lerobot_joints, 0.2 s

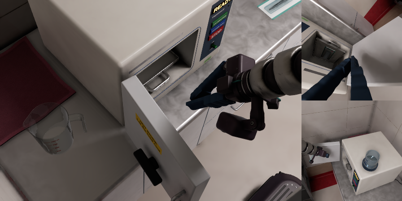R joints -39 9 -9 29 -3 1 9, 522 377 1185, 52 23 -82, -66 72 -22, 0. Torso joints 396. Camera 266 785 2009, 35 -35 -87, -68 -73 2
{"j1.pos": -39.1, "j2.pos": 9.0, "j3.pos": -8.6, "j4.pos": 29.0, "j5.pos": -3.5, "j6.pos": 1.4, "j7.pos": 8.8, "grip.pos": 0, "t1.pos": 396.3}

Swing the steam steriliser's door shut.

{"j1.pos": -42.7, "j2.pos": 8.1, "j3.pos": -4.7, "j4.pos": 27.0, "j5.pos": -8.7, "j6.pos": 6.3, "j7.pos": 2.8, "grip.pos": 0, "t1.pos": 396.3}
